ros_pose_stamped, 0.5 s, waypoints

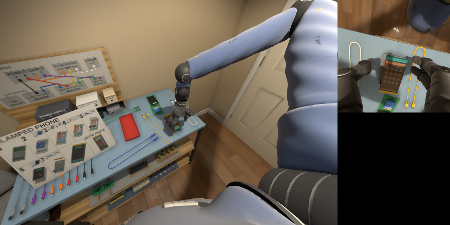R 586 -215 100, 0 0 -100, -42 91 0, 92, tips 0 -58 177, 15 56 178, -15 56 178. Base. Head -15 45. Camera 135 -26 695, 68 -17 -71, -25 -97 0
pose: {position: {x: 0.5857, y: -0.2155, z: 0.1001}, orientation: {x: -0.214, y: 0.977, z: 0.000, w: 0.000}}
gripper: {position: 0.0916}
thumb: {thumb_x: 0.0000, thumb_y: -0.0582, thumb_z: 0.1767}
index: {index_x: 0.0152, index_y: 0.0559, index_z: 0.1780}
middle: {middle_x: -0.0152, middle_y: 0.0559, middle_z: 0.1780}
base: {forward: 0.0000, left: 0.0000, turn_left: 0.000}
head: {pan: -0.254, tilt: 0.788}

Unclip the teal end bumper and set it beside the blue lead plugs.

pose: {position: {x: 0.5792, y: -0.2127, z: 0.0600}, orientation: {x: -0.220, y: 0.976, z: 0.001, w: 0.000}}
gripper: {position: 0.0918}
index: {index_x: 0.0152, index_y: 0.0561, index_z: 0.1780}
middle: {middle_x: -0.0152, middle_y: 0.0561, middle_z: 0.1780}
